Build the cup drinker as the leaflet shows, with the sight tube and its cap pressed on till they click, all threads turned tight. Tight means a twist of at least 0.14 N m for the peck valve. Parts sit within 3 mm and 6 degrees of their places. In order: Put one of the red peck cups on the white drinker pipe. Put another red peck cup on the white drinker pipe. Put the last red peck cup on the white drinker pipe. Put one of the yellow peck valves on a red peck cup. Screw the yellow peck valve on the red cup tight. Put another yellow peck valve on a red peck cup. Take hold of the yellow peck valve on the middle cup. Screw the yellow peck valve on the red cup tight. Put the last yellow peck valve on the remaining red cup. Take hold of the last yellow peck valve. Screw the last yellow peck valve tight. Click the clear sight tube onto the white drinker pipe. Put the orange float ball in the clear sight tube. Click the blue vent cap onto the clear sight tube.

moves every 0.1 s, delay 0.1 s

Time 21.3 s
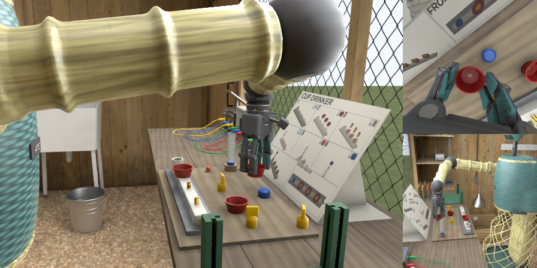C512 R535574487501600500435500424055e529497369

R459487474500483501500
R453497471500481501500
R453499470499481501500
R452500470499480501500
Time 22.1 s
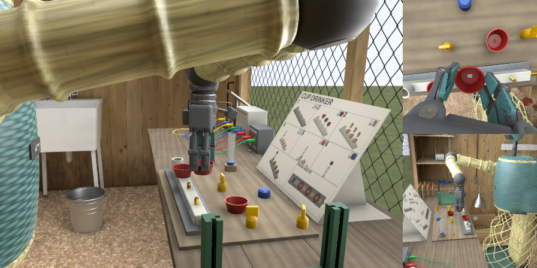C512 R497568464500600500483500401055e530487351

R484509490500494501500
R493507496500497501500
hold
hold
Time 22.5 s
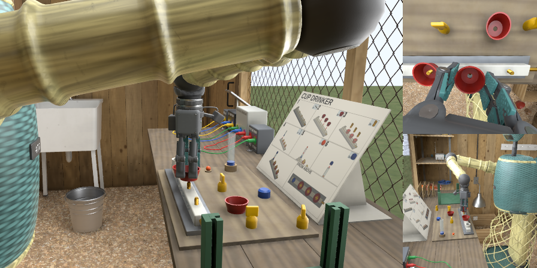C512 R491571461500600500492500400055e531489349

hold
R500505500
R500510500
R500511500
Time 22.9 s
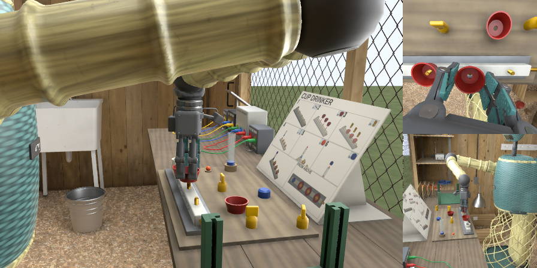C512 R491572460499600500492500400055e531489349

R500510501
R500509500
R500508500
R500505500
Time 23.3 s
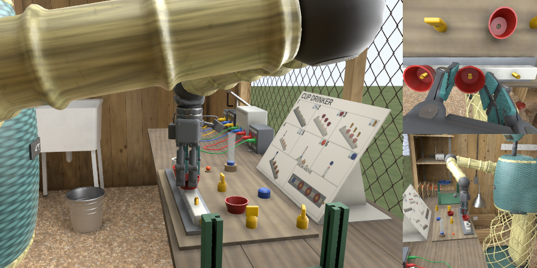C512 R491576461500600500492500400055e531491350

hold
hold
R500500500500500500513
hold
hold
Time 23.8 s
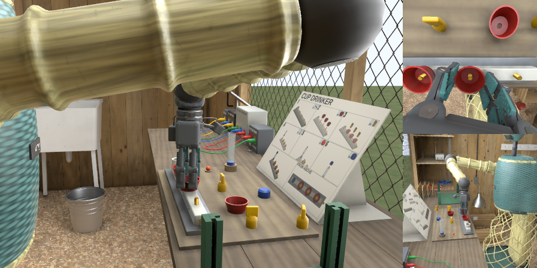C512 R491577461500600500492500400056e531492350

hold
R501495500
R503485499
R512482496
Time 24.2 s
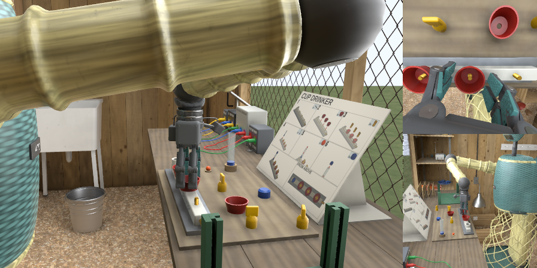C512 R491577461499600500492500400068e531492350

R526487491500500500503
R539494487
R548498484e503506469
R546502484e502507474
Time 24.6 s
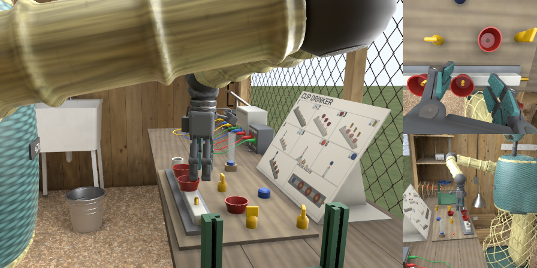C512 R501571457500600500492500400071e531489342

R541505487e502508478
R529510491500500499500
R515515495
R504513499
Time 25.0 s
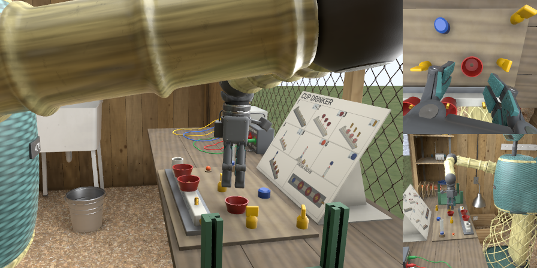C512 R519573450499600500492500400071e532493332

R500506501
hold
hold
R500511499
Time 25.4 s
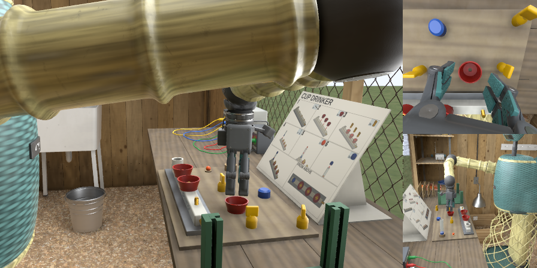C512 R520577450500600500492500400071e532495332

R500521499
R500523500
R500519500
R499511500
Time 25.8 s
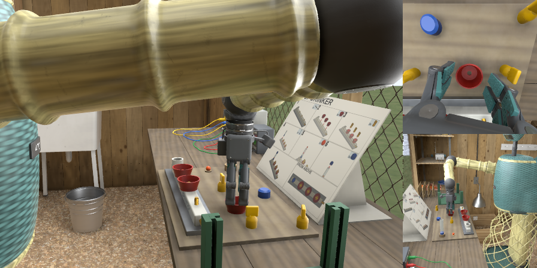C512 R520584450500600500492500400071e533498333

hold
hold
R500499500500500500481
hold
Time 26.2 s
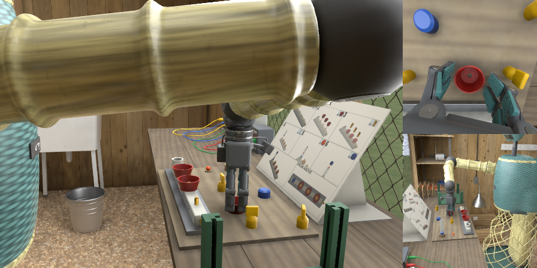C512 R520586450500600500492500400071e533499333

R500500500
hold
hold
hold
R500489500500500500497
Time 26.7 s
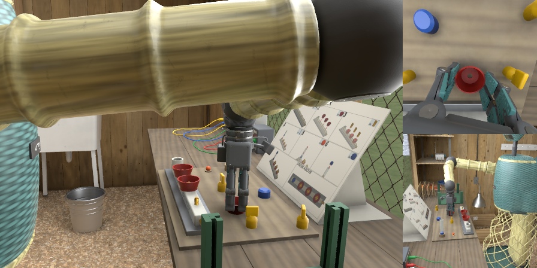C512 R520586449500600500492500400055e533499333

R499476500
R494464500
R485460499e496479498
R471469498e497484499
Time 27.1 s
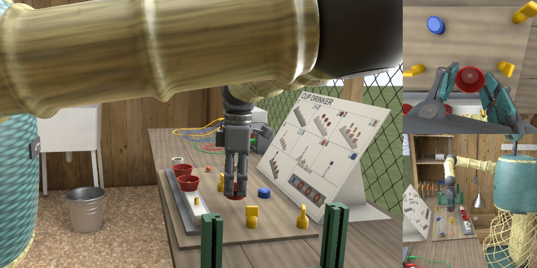C512 R518575449500600500492500400055e532494332

R457483496e498489503
R452493495
R455499495
R469505497
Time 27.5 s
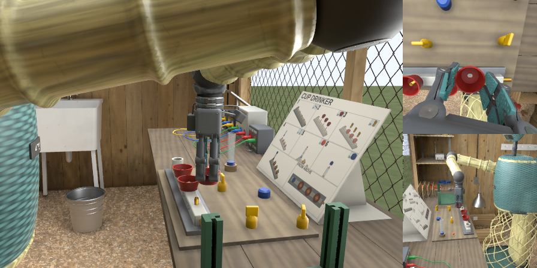C512 R500568448500600500492500400055e531488333

R484508499
R495506500
R499502500
hold
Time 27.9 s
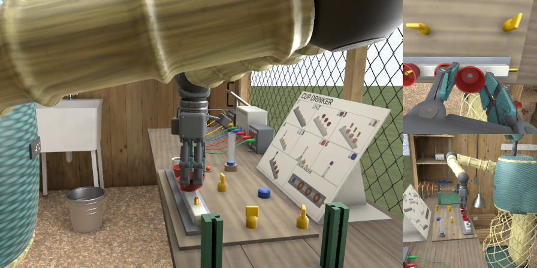C512 R494570448500600500492500400055e531488336

hold
R501494496
R503490489
R505492478
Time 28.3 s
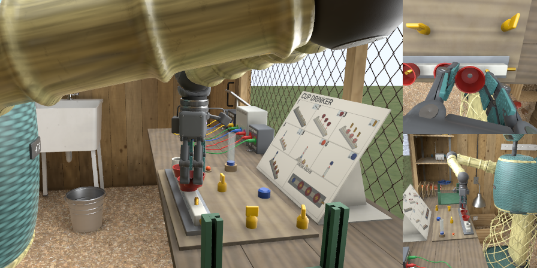C512 R494569447500600500492500400055e531487335

R506499471
R505506478e500507477
R502511489
R501508497
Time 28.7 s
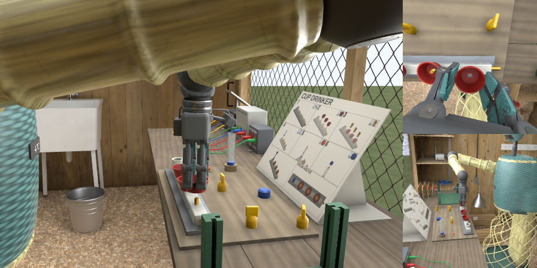C512 R496569437500600501492501400055e530487324

hold
hold
hold
hold
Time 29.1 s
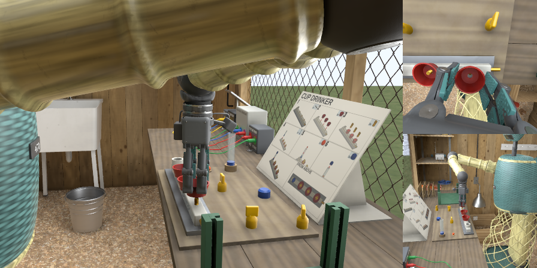C512 R496571436500600500492500400055e530488323

R499505501
R499509500
R500510500
R500510500
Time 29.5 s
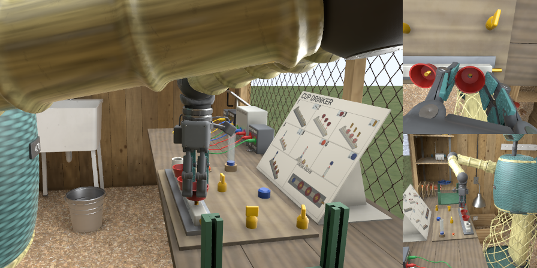C512 R496573436500600500492500400055e530489323

R500509500
R500508500
hold
R500501501
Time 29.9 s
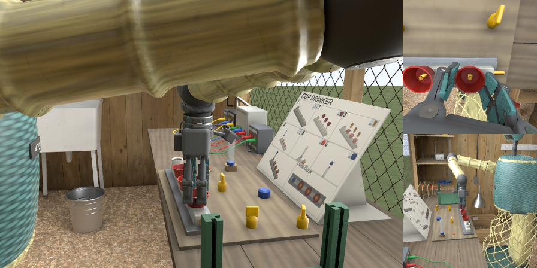C512 R496577436500600500492500400055e531491324

hold
hold
R499500500500500500514
hold
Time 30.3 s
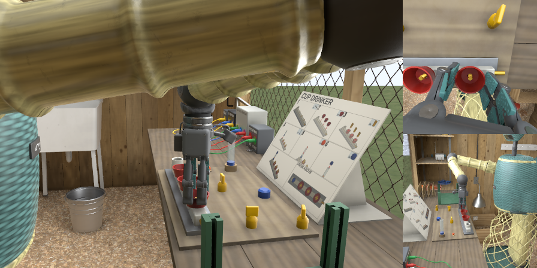C512 R496577436500600500492500400055e531492324

hold
hold
R500498500
R502489500
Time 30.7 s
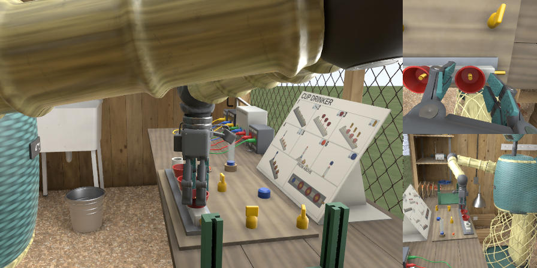C512 R496577436500600500492500400069e531492324

R505481500500500500460
R516482497500498500460
R529488494500497500460e498500482
R542494492500496500500e498505479
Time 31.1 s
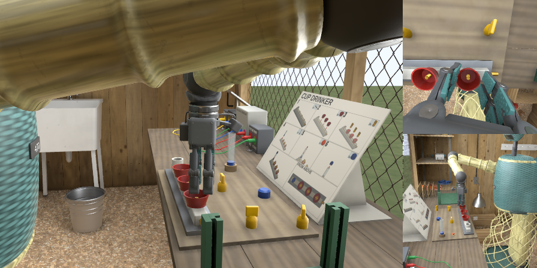C512 R501570435500600500494500400035e530488321

R548499491500496500500e498506479
R547500491500496500500e498505482
R541501492500496500500e499506487
R528505495500497499500
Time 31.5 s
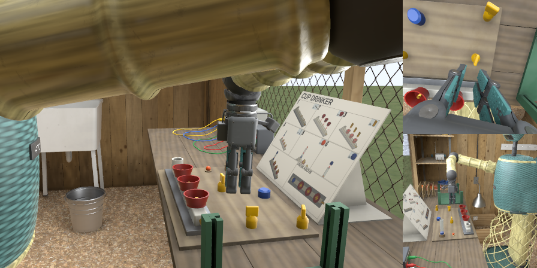C512 R521569431499600500500500400027e529490313

R514508497
R504505499
R500501500
hold
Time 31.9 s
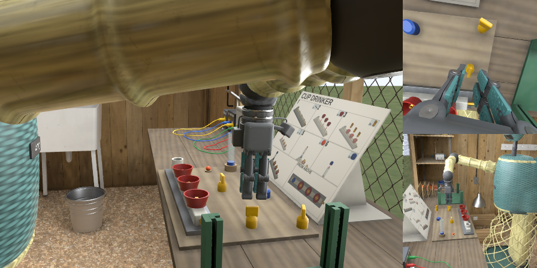C512 R526572429500600500502500400027e529493310

hold
R500508501
R500515501500499500500
R500519500
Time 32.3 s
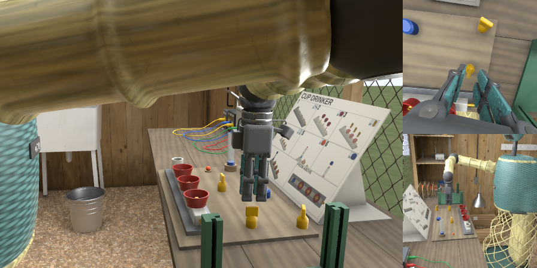C512 R526574429500600500502500400027e529493310

R500518500
R499516500
R499512500
R500507500
